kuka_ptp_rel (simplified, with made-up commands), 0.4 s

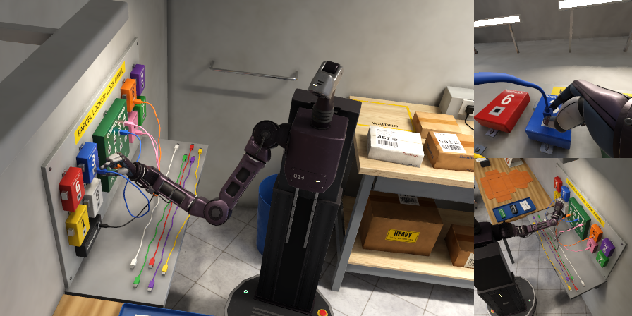R joints 33 15 87 94 93 -55 -91, 351 -622 1172, 81 -59 6, -9 -3 100, 2, tips 11 27 105, 14 46 105, 5 38 54, -9 35 48, -19 34 43. Torso joints 742. Base. Camera 1429 54 2152, -79 -18 -59, -28 96 8

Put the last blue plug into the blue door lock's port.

PTP_REL {A1 0.50, A2 2.24, A3 0.09, A4 -4.07, A5 0.83, A6 -0.30, A7 -2.12}
GRIP(0.0)
SET_thumb({thumb_x 1.0, thumb_y 4.2, thumb_z -5.0})
SET_index({index_x 1.8, index_y -4.2, index_z -5.0})
SET_middle({middle_x 0.0, middle_y 0.0, middle_z -1.4})
SET_ring({ring_x 0.0, ring_y 0.9, ring_z -1.2})
SET_little({little_x -0.2, little_y 1.0, little_z -0.3})
